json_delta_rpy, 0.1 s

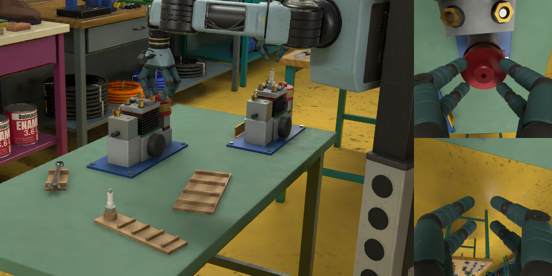R 548 -247 220, 16 -25 -96, 84 54 0, 19, tips 19 -18 131, 19 17 131, -19 17 131, -19 -17 131. L 559 233 163, -1 -1 -100, 97 24 -1, 37, tips 19 27 131, 19 -27 131, -19 -26 131, -19 27 132. Base. Camera -837 1414 648, 67 -67 -32, -69 -72 3

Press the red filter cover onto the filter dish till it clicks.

{"right": {"grip": 0.16}, "left": {"position": {"x": 0.2, "y": -0.9, "z": -0.2}, "grip": 0.34}}
